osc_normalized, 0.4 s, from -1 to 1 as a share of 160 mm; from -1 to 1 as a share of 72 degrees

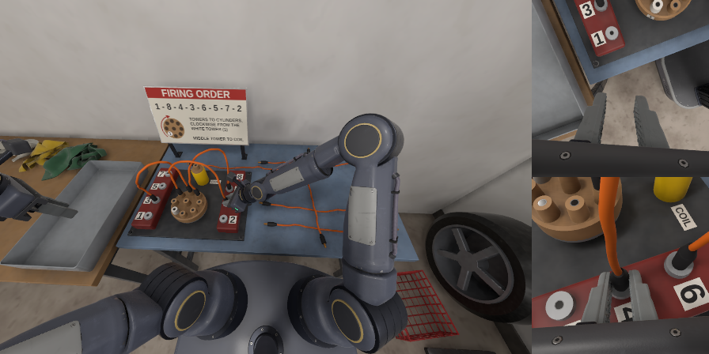R 391 175 80, 18 68 -71, 97 -26 0, 17. L 218 499 312, 18 -9 -98, -43 -90 0, 28. Base. Head 3 53. Camera 46 6 701, 60 3 -80, 5 -100 0

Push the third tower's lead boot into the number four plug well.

[-0.002, 0.001, -0.015, -0.003, -0.002, 0.000, 0.41, 0.000, 0.000, 0.000, 0.000, 0.000, 0.000, 0.49, 0.000, 0.000, 0.000, 0.000, 0.000]
